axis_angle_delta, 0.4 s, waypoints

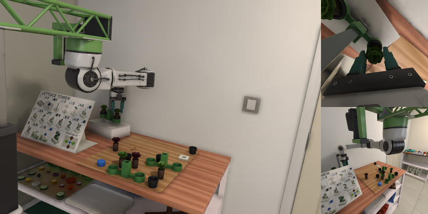R 867 190 173, 0 0 -100, 71 -71 0, 46. Base. Camera -458 -707 570, 89 40 -21, 43 -90 10

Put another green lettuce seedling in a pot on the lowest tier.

position: 0.0 0.0 -0.4; gripper: 4.5
base: 0.0 0.0 0.0
